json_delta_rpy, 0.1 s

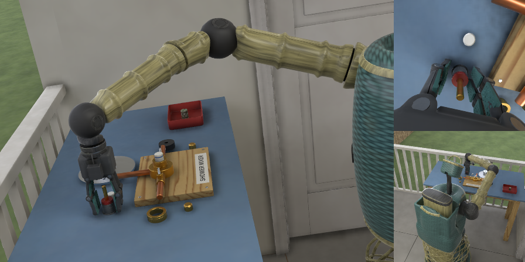R 804 216 25, 0 1 -100, -96 -29 0, 47. Base. Camera 163 1272 702, 30 -87 -39, -95 -27 -15

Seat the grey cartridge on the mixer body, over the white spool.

{"arm": {"position": {"x": -0.9, "y": -0.1, "z": 0.1}, "grip": 0.06}}
